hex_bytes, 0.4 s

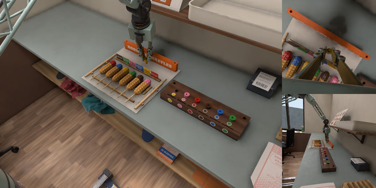R -21 769 992, 5 98 17, 95 0 -31, 23. Camera 1622, -5 74 67, 100 7 0

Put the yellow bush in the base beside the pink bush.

66DA3A6217CE7FE921FFC
